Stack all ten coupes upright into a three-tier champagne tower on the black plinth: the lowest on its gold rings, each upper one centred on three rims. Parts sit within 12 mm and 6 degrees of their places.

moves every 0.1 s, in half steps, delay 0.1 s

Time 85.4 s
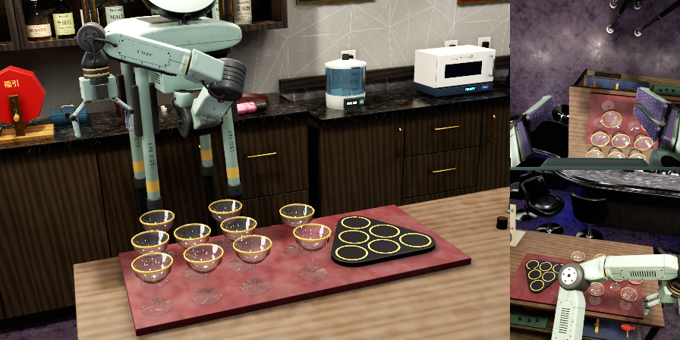C519 R395601620500600500592500540120e476574643

hold
B503502499
B509509496
B518518492
B526526488
B532531485
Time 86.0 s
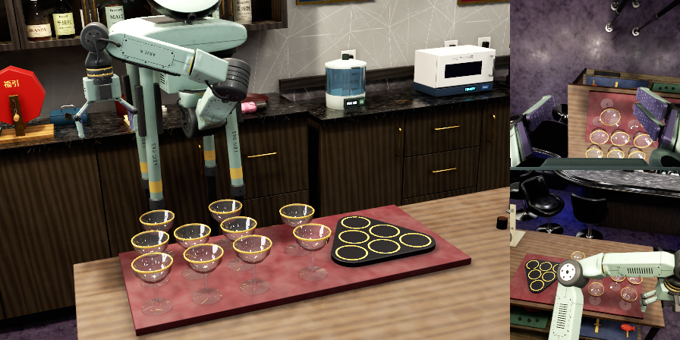C519 R401601617500600500593500537120e482574638

B535534483
B537536482
B536534483
B532530485
B526526488
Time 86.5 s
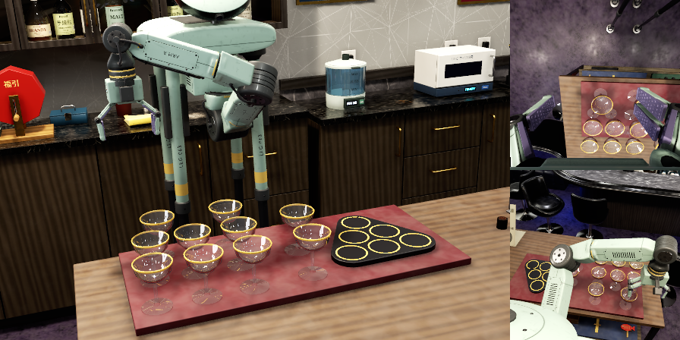C519 R416601608500600500595500531120e498574623

B518518492
B510509495
hold
hold
hold
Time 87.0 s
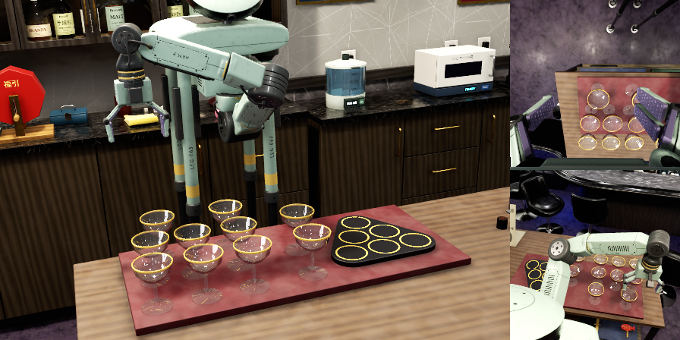C519 R420601606500600500595500530120e502575619

hold
hold
hold
hold
R519506496500496500481
R542514490502492501500
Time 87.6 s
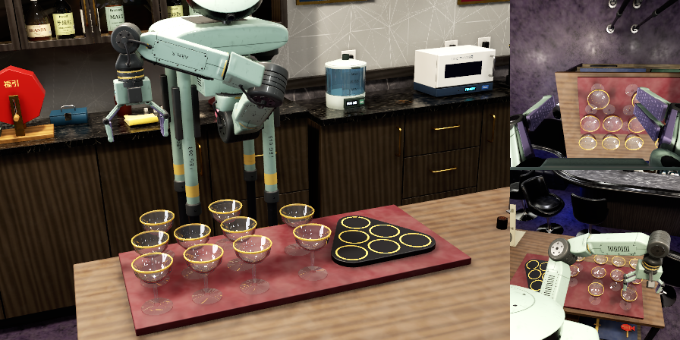C519 R420601606500600500595500530120e504575620

R564522485504486502500
R580528483505480502500
R592532480507476503500
R596534477507472503500
R593534478507470503500
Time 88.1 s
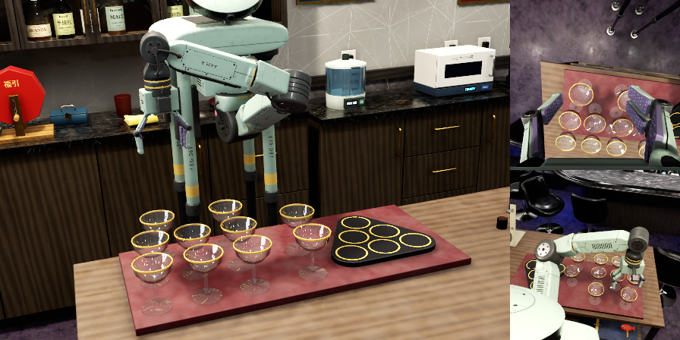C519 R441609601497600504589501546101e525583625

R592534480507470503500e575526542
R595534479507468503500e576504560
R595534479507466503500e568500563
R595534479507466505500
R593534478507466505500
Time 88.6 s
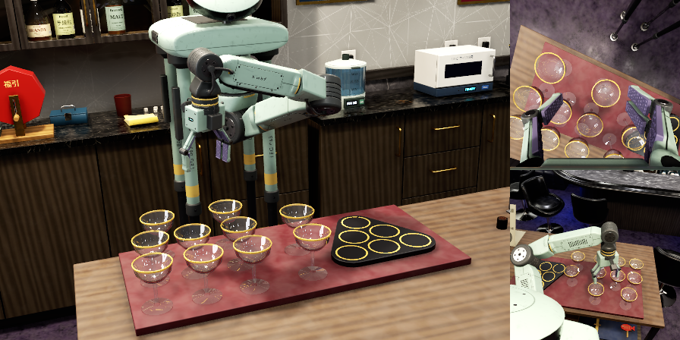C519 R467618595491599509570500571101e544588639

R596536477505466504500
R595534479504468506500e545504562
R595534479504468506500e541500564
R595532479504470506500e536514553
R590534479502472505500
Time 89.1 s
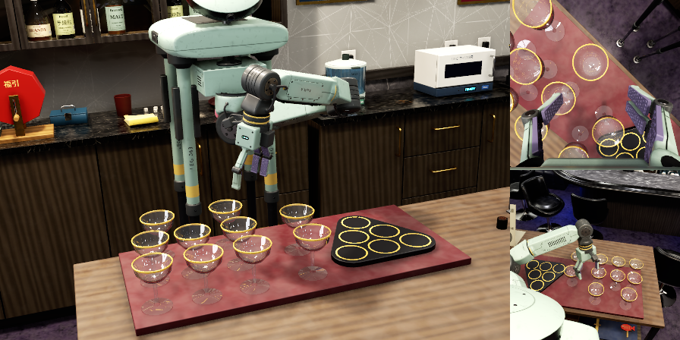C519 R493627589482598509545500589101e557593654

R590534479502474505500
R575528483500480504500
R563524486501486503500
R547518488502490501500
R532512492500494500500
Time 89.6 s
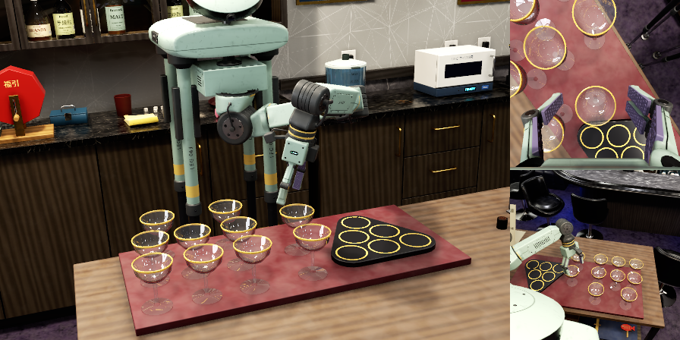C519 R514635584475597507527500596101e562600661

R514506498
R503500499500498500500
hold
hold
R500500500
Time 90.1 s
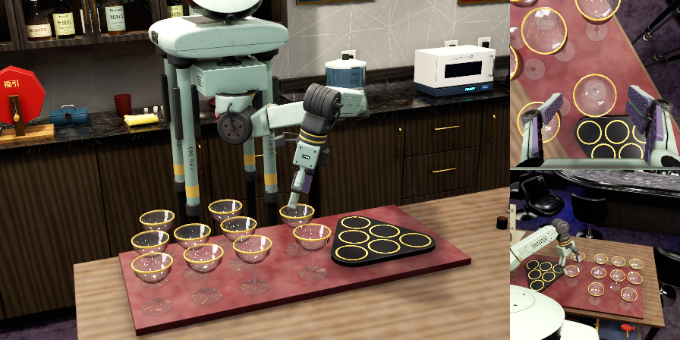C519 R517636584475597507525500597101e562600662

hold
R500510500
R498524499
R499536497
R501544498
R500542500
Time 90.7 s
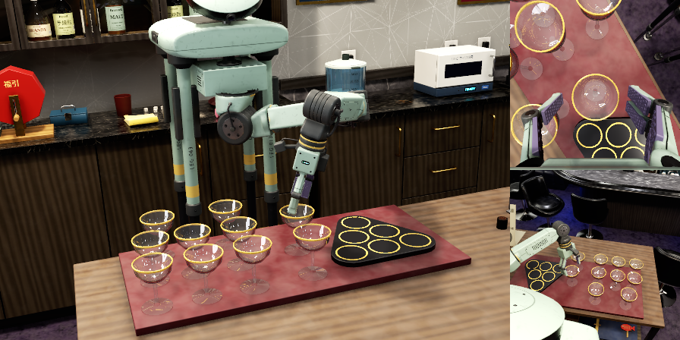C519 R517641583475597506525500597101e563603662

R500532500
R500518500
hold
hold
R500500500500500500477
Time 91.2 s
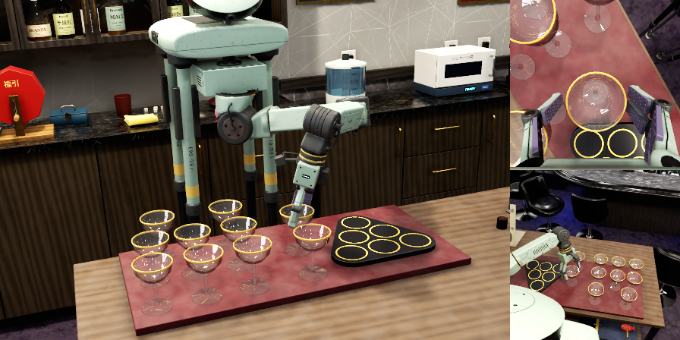C519 R517648583475597507525500597101e564606662

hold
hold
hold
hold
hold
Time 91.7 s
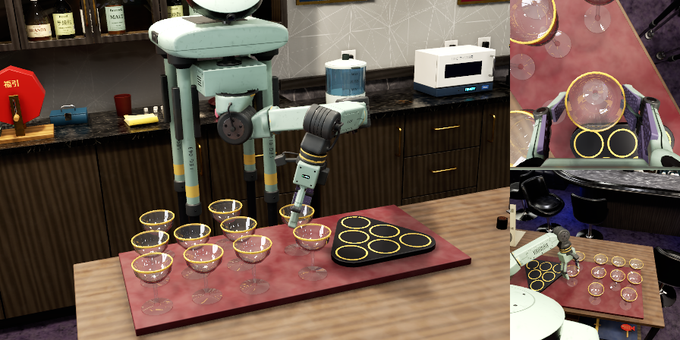C519 R517648583475597507525500597083e564606662

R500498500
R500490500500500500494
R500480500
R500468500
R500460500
